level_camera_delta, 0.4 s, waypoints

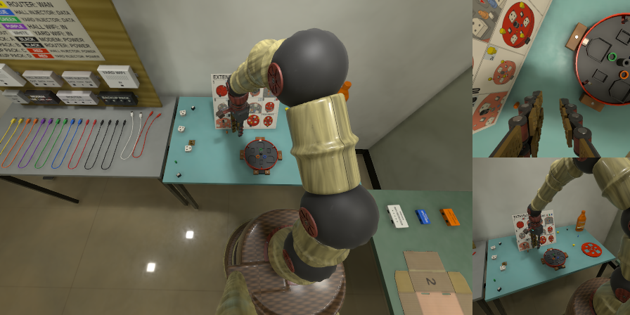R 11 762 531, 1 100 0, 50 -1 -87, 24. Base. Camera 856, 0 89 45, 100 0 0

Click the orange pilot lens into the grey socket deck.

R462512529500429500500
